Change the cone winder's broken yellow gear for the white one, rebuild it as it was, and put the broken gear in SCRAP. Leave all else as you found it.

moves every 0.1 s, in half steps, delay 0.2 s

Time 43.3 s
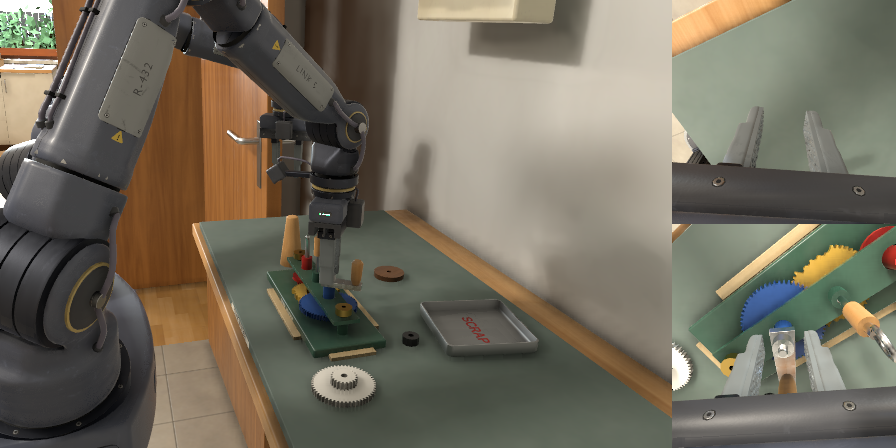C520 R502596453500600500517501598033e458491407 L475584559500600500599500488034e407506525

hold
R499500496502500500500
R499500496502500500494
hold
hold
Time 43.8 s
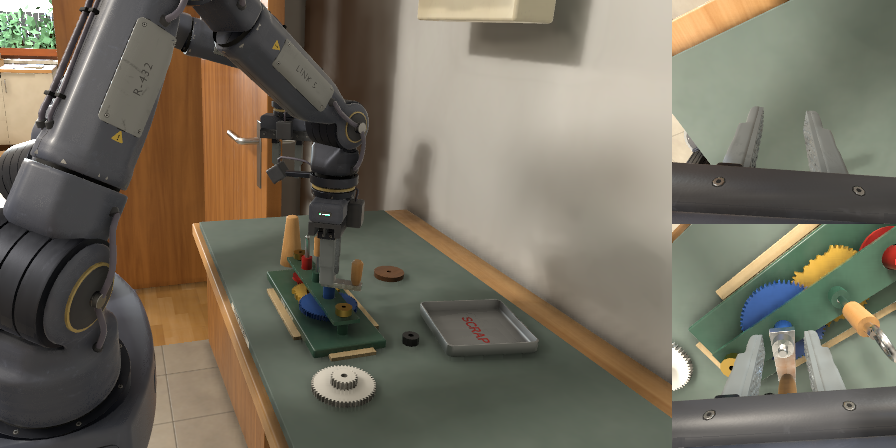C520 R502596453500600500517500598033e458490407 L476584559500600500599500488034e407506525

R500500498500500500494
hold
R499498496500500500494
R499498496
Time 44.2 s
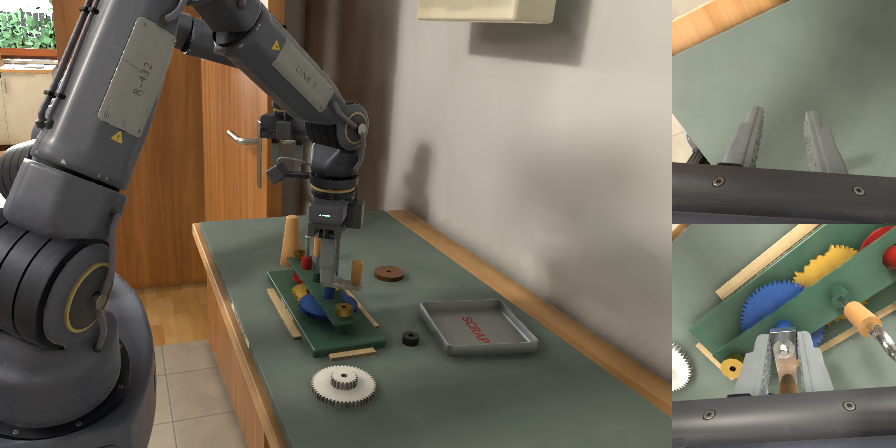C520 R502596453500600500517500598021e458490407 L476584559500600500599500488034e407506525

R500498498500500500494
hold
R500498498500500500494
L499498494500502500500
R499488496 L502498477500522500500
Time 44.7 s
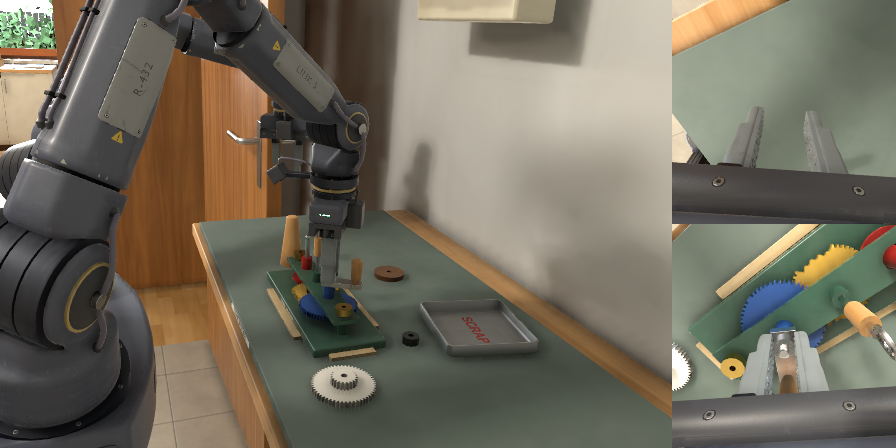C520 R502596453500600500517500598017e458491407 L476584559500600500599500488034e407506525

R499476496 L507500453502546500500
R499460496 L514500424502562500500
R502450500 L517500405500568500500
R524460514 L520502394500570500500
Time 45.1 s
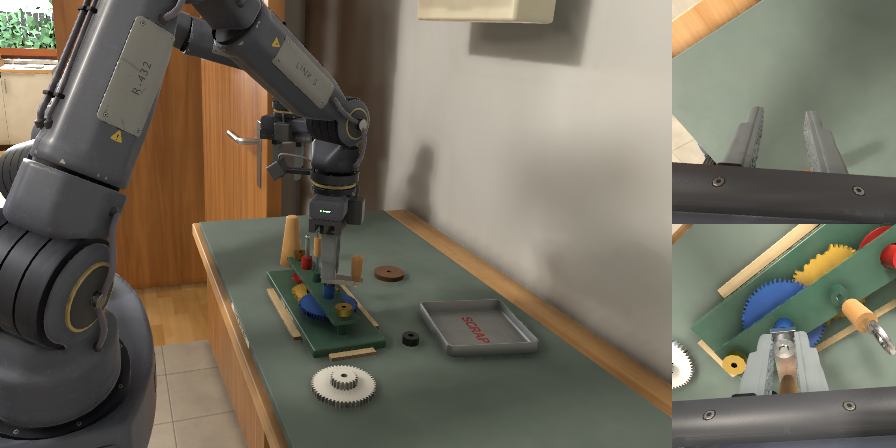C520 R502593453500600500517500598017e457489405 L476584552500600500594500467034e406504524

R551482528 L520502392500566500500
R575508543 L521504389500566500500
R587524550 L521506387500566500500
R592534553 L521508387500566500500
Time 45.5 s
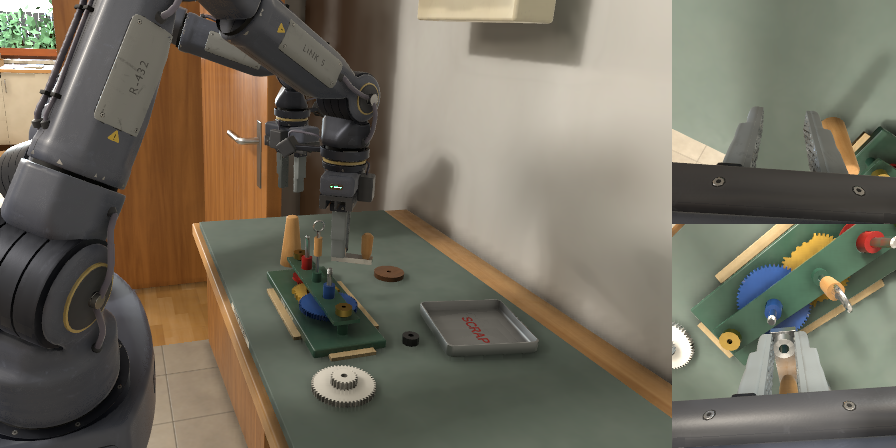C520 R509587457500600500517500598017e461493409 L481585530500600501567500425034e407502521

R592538553 L520508385500566500500e532510502
R590544551 L520512385498568500500
R585546549 L518516392498570500500
R575546543 L516522407500572500500
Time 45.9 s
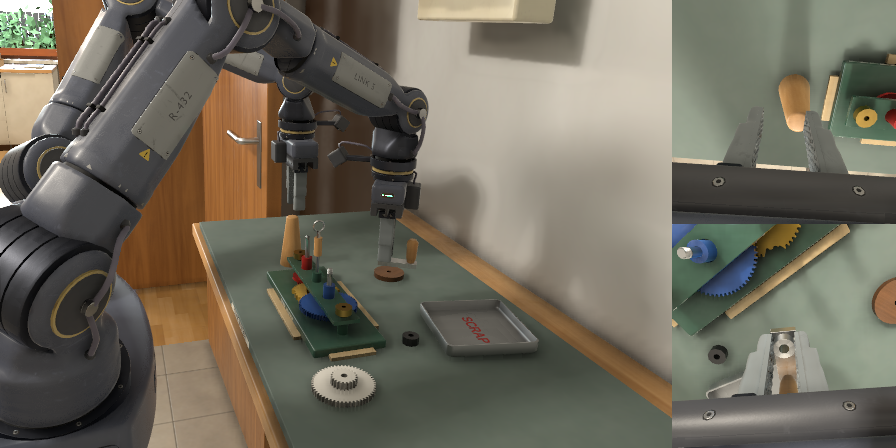C520 R528594468499600499517501598017e476509422 L485587507500600501524501403034e413503520

R566546539 L513532422500568500500
R549546531 L507546453500544500500
R534540518 L502554483
R517530508 L497546497
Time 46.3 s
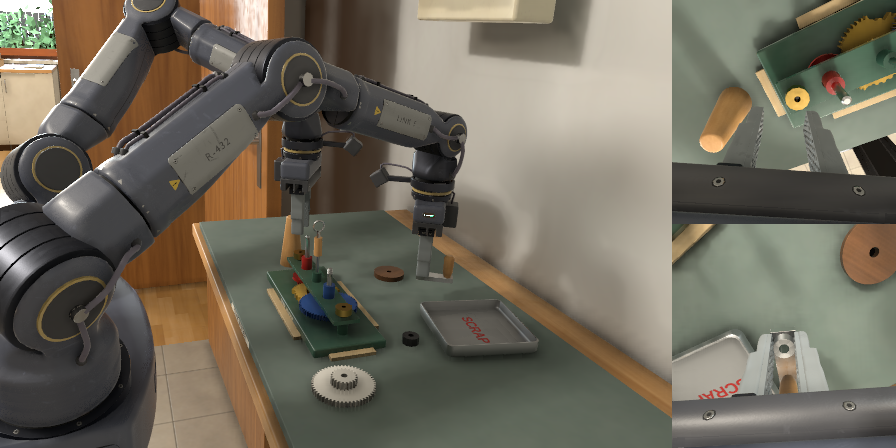C520 R544604477499600499517501598017e487528429 L488593489500600500475500403034e422508520

R505522503 L498534499
R498512500 L498514499
R497510497
hold
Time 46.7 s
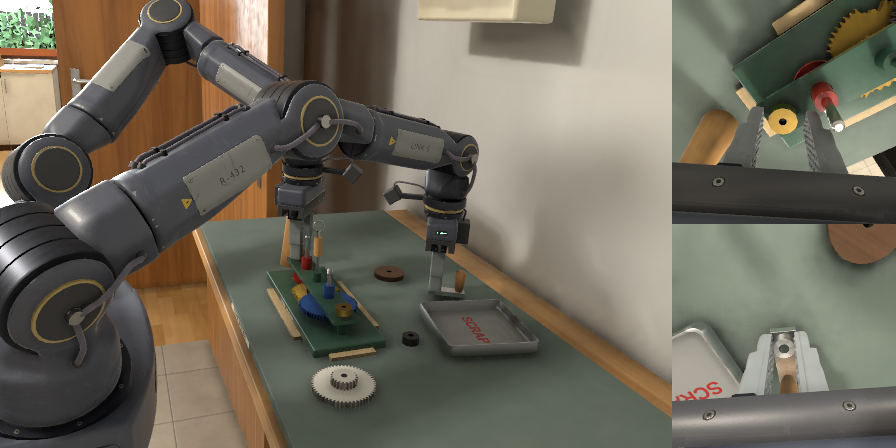C520 R547610479500600500517500598017e489533430 L488602488500600500472500404034e425511522

hold
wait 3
L500500500
R499496496
hold
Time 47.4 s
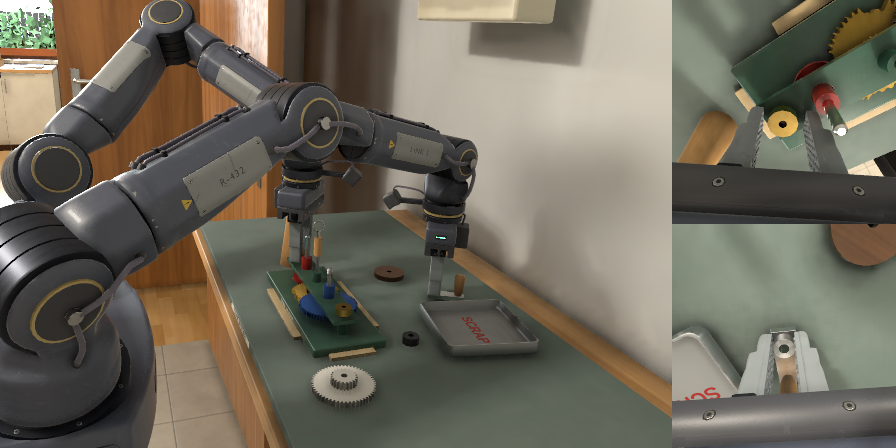C520 R547612479500600500517500598017e489534430 L488602488500600500473500404034e425511522

L498498499
hold
R498500499502500500517
hold
hold
